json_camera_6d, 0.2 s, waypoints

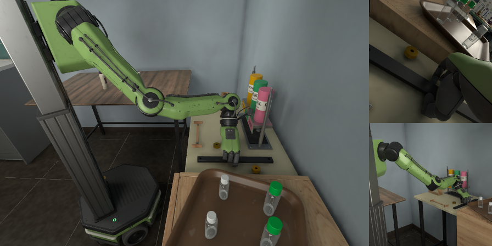R 180 146 702, 6 84 55, -10 55 -83, 10, tips 18 29 107, 19 64 108, 6 44 65, -10 41 57. Base. Camera 1292, -6 -84 -55
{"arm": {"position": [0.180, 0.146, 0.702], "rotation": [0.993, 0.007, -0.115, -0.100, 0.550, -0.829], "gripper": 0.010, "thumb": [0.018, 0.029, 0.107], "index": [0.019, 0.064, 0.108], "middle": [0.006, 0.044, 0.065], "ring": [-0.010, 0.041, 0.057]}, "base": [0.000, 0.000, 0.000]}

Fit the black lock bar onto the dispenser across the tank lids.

{"arm": {"position": [0.181, 0.147, 0.703], "rotation": [0.993, 0.006, -0.114, -0.099, 0.551, -0.829], "gripper": 0.000, "thumb": [0.018, 0.043, 0.100], "index": [0.021, 0.050, 0.101], "middle": [0.006, 0.045, 0.063], "ring": [-0.010, 0.041, 0.057]}, "base": [0.000, 0.000, -0.001]}
